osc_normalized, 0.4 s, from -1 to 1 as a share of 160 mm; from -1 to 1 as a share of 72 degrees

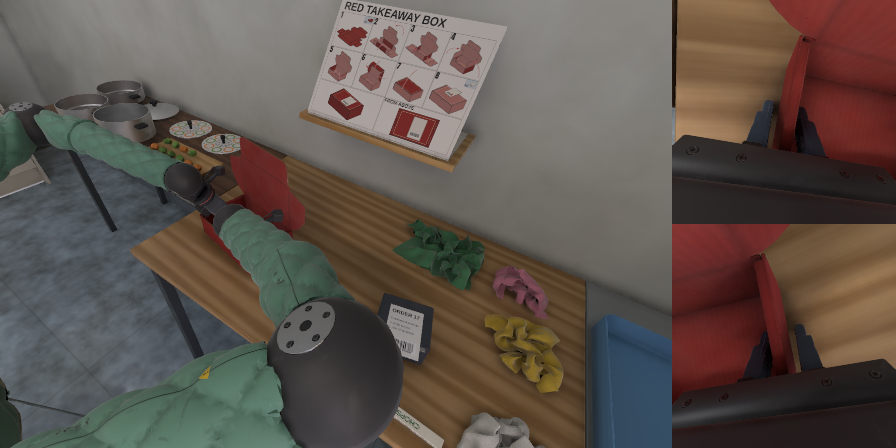R 761 -89 820, 50 -1 -87, -3 -100 -1, 28. L 770 133 822, 52 -2 -86, -4 -100 0, 27. Base. Camera 395 -571 1475, 60 45 -66, 66 -75 8

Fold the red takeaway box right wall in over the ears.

[0.011, -0.028, 0.020, -0.067, -0.026, 0.003, 0.49, 0.010, 0.030, -0.003, 0.062, -0.033, 0.003, 0.50, 0.000, 0.001, 0.001]
